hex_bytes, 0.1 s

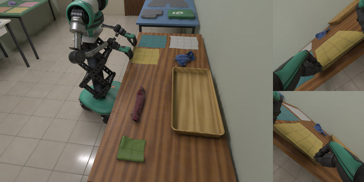R -87 855 1431, 32 95 0, 95 -32 -3, 0, tips 14 47 124, 24 50 126, 4 54 126, -13 47 122, -28 49 110. L -54 855 1651, 31 95 -8, -92 31 23, 0, tips 14 -43 125, 19 -53 126, 4 -53 127, -13 -47 121, -27 -49 109. Base. Camera 1680, -2 66 75, 100 3 0

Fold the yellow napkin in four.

800800800800800800FFF8008008008008008008008008008008008008008008008017FC7F9800800800FFF800800800800800800800800800800800800800800800800800800
